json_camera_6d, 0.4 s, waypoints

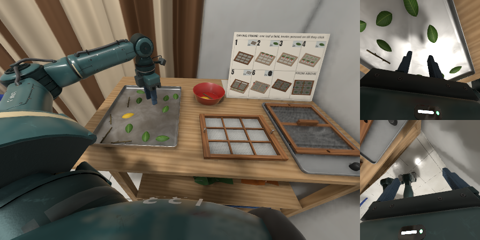R 511 162 236, 0 72 70, 85 37 -38, 110. L -122 -90 582, 0 71 70, 62 55 -56, 40. Base. Head 32 44. Camera 410, 0 -72 -70
{"right": {"position": [0.511, 0.162, 0.236], "rotation": [0.530, -0.589, 0.610, 0.848, 0.369, -0.381], "gripper": 0.110}, "left": {"position": [-0.122, -0.090, 0.582], "rotation": [0.784, -0.437, 0.441, 0.621, 0.547, -0.562], "gripper": 0.040}, "base": [0.000, 0.000, 0.000], "head": [0.558, 0.769]}

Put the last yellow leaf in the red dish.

{"right": {"position": [0.511, 0.161, 0.236], "rotation": [0.530, -0.590, 0.609, 0.848, 0.368, -0.381], "gripper": 0.110}, "left": {"position": [-0.221, -0.062, 0.570], "rotation": [0.770, -0.440, 0.463, 0.638, 0.534, -0.554], "gripper": 0.040}, "base": [0.000, 0.000, 0.000], "head": [0.555, 0.769]}
